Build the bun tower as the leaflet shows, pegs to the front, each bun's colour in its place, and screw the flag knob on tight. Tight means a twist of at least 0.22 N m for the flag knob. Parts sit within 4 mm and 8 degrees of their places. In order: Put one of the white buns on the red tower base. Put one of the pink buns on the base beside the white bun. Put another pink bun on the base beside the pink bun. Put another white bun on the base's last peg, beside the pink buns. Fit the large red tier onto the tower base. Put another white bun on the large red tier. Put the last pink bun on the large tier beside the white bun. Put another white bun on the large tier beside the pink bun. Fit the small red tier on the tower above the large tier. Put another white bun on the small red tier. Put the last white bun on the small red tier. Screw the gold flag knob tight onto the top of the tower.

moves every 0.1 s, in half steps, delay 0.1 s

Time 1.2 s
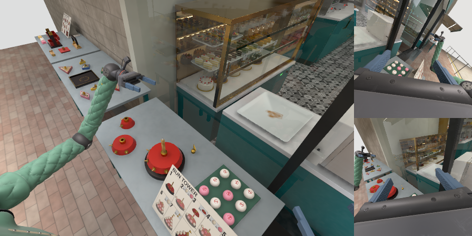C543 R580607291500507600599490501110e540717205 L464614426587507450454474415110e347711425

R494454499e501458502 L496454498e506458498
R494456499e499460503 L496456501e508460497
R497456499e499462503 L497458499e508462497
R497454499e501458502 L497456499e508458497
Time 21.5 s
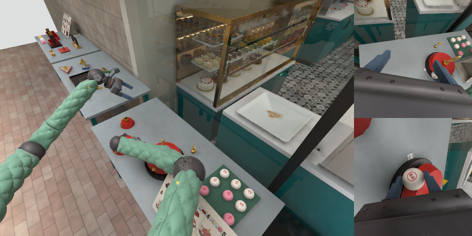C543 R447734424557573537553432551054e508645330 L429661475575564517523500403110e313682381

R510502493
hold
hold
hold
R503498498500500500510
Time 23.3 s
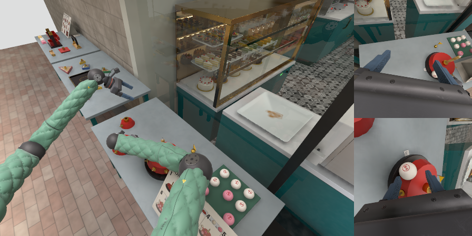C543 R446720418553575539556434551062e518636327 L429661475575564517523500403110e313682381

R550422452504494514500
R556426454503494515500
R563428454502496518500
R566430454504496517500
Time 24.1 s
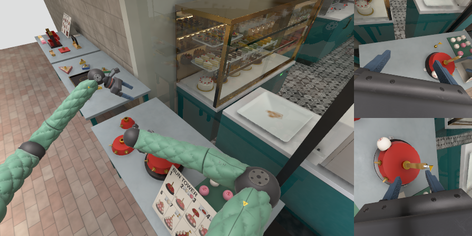C543 R472690399530583547566446553065e560621298 L429661475575564517523500403110e312682381

R582456453500494519500
R583462452502494521500
R583472448503494519500e575510395
R585478444503494519504e568516393
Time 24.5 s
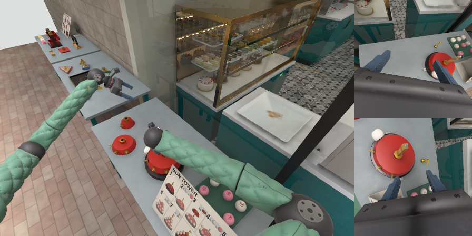C543 R490681389515585550571456554066e578621275 L429661475575564517523500403110e312683381

R585488444502494521500e563522389
R584496442502494521500e553524391
R582514436502492521500e549532386
R579516438502492521500
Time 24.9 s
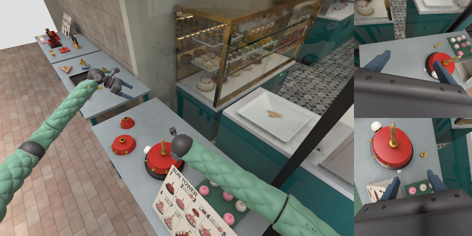C543 R506680378502586551574464557070e588624255 L429661475575564517522500403110e312682381

R575524439500494519500
R572534435500494519500
R570538435500494519500
R568544436500494519500e515528399
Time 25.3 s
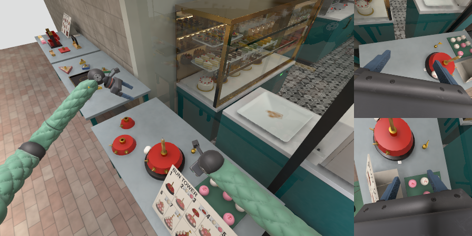C543 R522685365487584552575475561070e596631228 L429661475575564517523500403110e312683381

R563550436502494518500e509522408
R559554437502494518500
R561560436502494518500
R556560439502494518500
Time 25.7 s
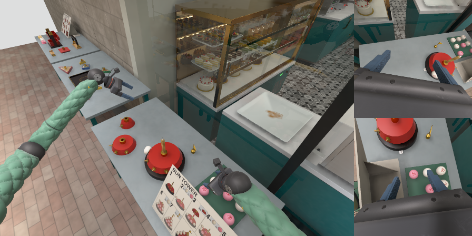C543 R538698349471580552575486564070e598638200 L429661475575564517523500403110e312683381

R552564441501494516500
R552568441503496515500
R549570444505496516500
R545568449504496514500
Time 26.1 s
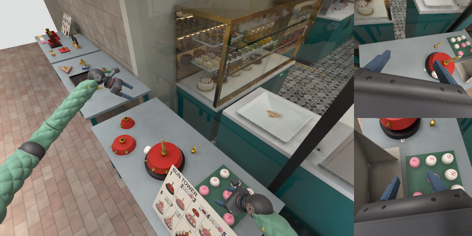C543 R550713337460575552574493567070e596643185 L429661475575564517523500403110e312683381

R540570455503498512500e493526478
R532568462503498512500e494526487
R527564468504498509500e495526496
R520554475503498508500e496528501
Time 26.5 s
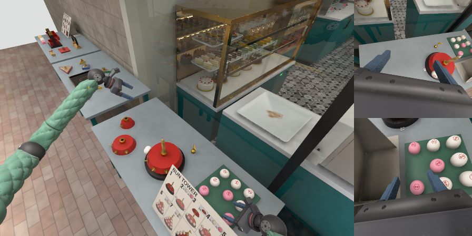C543 R559729327451569553573499568070e595648178 L429661475575564517523500403110e313683381

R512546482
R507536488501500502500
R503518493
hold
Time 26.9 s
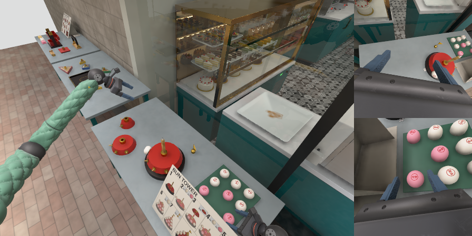C543 R561739324449567554573500569070e594651177 L429661475575564517523500403110e313683381

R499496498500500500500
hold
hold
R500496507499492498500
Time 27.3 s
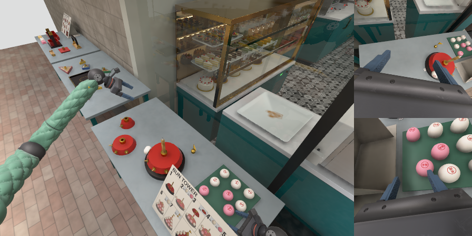C543 R561739324449567554573500569070e594651177 L429661475575564517523500403110e313683381

R501496516498482497500
R502498525497476495500
R503498527497472495500
R504496528496470493500
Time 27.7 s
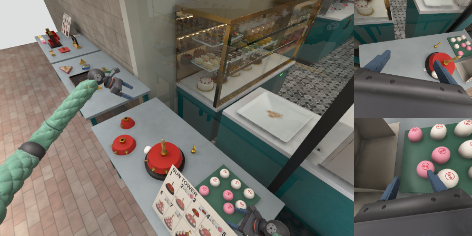C543 R562739327444569547564500577070e595653183 L429661475575564517523500403110e313683381

R505496526496470493500
R505496523497472495500
R505496518498478497500
hold
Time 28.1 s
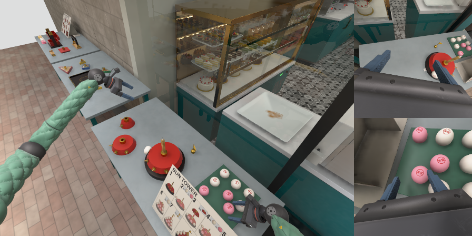C543 R564739334438572530544500590070e595656198 L429661475575564517523500403110e312683381

R500498500499498498500
hold
hold
R501490504498508497500
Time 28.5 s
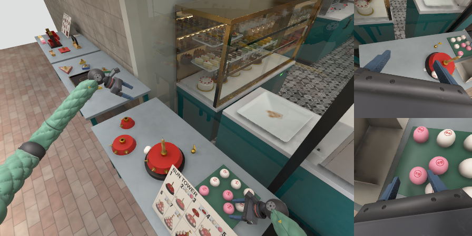C543 R564739335438573528541500591070e595656199 L429661475575564517523500403110e312683381

R502484511498516494500
R503482515497524492500e503484505
R503482519497528492500e504482509
R504484528497532492500
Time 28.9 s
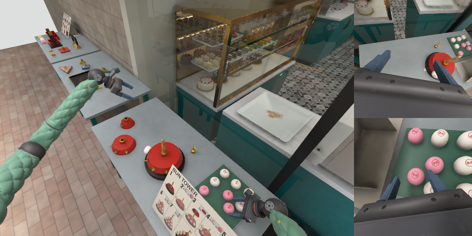C543 R564736338446576535554500584070e596652198 L429661475575564517523500403110e312683381

R506488534497536495500
R505492540500538500500
R505498540503536501500
R505508537504530502500
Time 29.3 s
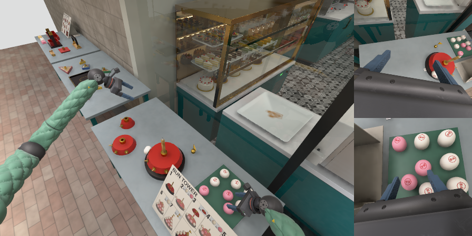C543 R566734346458578547574500567070e597650200 L429661475575564517523500403110e312683381

R503510534505526504500
R499514527505520504500
R497516521505516504500
R499510510
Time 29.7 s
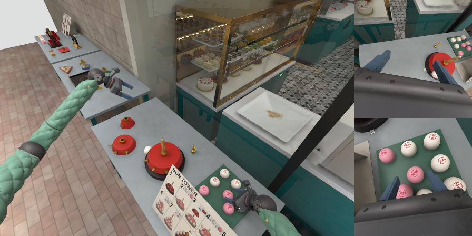C543 R566737353465575556585500553070e596653203 L429661475575564517523500403110e312683381

hold
hold
hold
R496508501
R493520504
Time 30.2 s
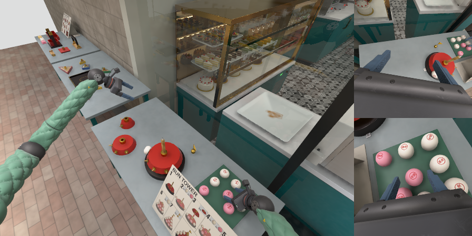C543 R566739354466574557586500551070e596653204 L429661475575564517523500403110e312683381

R493528507e495518529
R494530509502502499500e496514534
R493528507e494520528
R494520506e494522523
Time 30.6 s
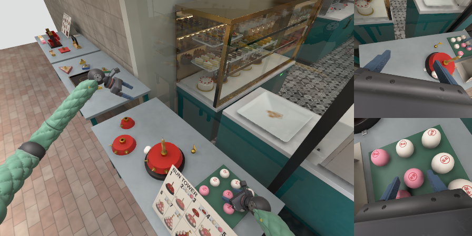C543 R565746356467574558587500550070e595656208 L429661475575564517523500403110e312683381

R496510501e495516522
hold
R499498498
R499498498500500500460
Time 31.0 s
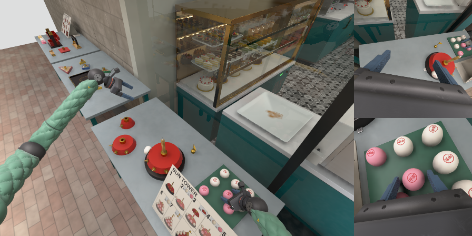C543 R564748357467574558587500550070e595657208 L429661475575564517523500403110e312683381

R499498498500500500460
R499496498500500500460
R499496498500500500460
R499498498500500500490
R499498498500500500490
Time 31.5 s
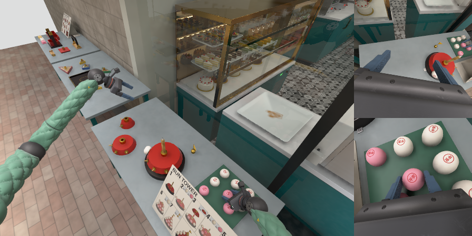C543 R564748357467574558587500550054e595657209 L429661475575564517523500403110e312683381

R499496498500500500490
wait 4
R496478501
R489456502499498498500
R481440508498496497500
R472432516497496495500
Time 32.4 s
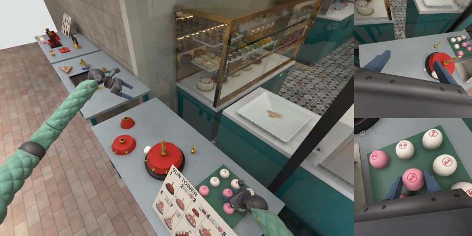C543 R563742358467575557586499551054e596653209 L429661475575564517523500403110e312683381

R458426523493494493500
R447422528491492489500e501464559
R437426532491490487500e499460570
R432426535492490484500
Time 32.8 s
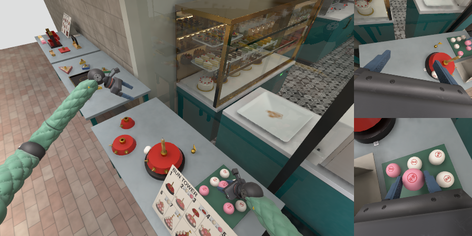C543 R553727363469580551583497555054e597644218 L429661475575564517523500403110e312682381

R428430536492492484500
R424428538493492483500
R424432538495492482500
R422436535495492482500e480462593
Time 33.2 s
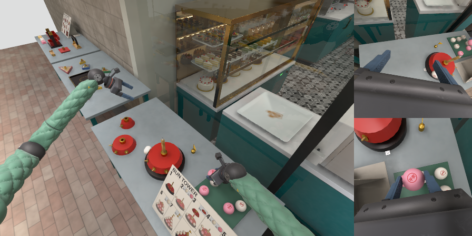C543 R537711372477586545579489561054e595636233 L429661475575564517523500403110e312682381

R421438536497492481500e477458592
R416440536498492479500e470460599
R414450533500492478500e467464599
R410456531502490477500
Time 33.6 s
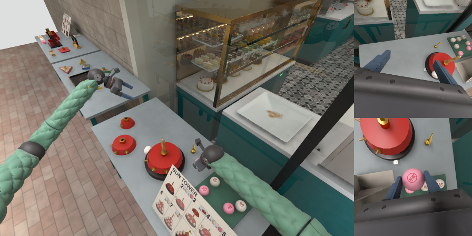C543 R522700380486590542573481565054e591629247 L429661475575564517523500403110e312683381

R409462529502490477500
R403474528502492477500
R403486528503492476500e441478603
R402498526504490473500e432482607
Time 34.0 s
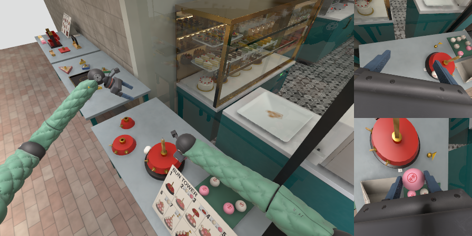C543 R499693388500590543563467570054e579620273 L429661475575564517523500403110e312682381

R402512522506488472500e429488602
R405524520507488474500e425502597
R407536516508488476500e424510591
R411546514509488477500
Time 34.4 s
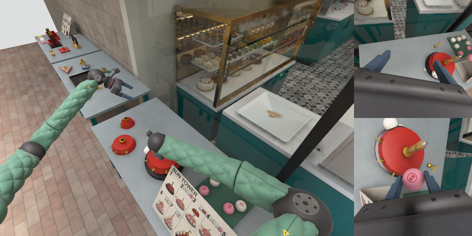C543 R477697394514587547548452573054e564617294 L429661475575564517523500403110e312683381

R417556512509486477500
R420558510509486477500
R423560507510486479500
R429562509508486480500
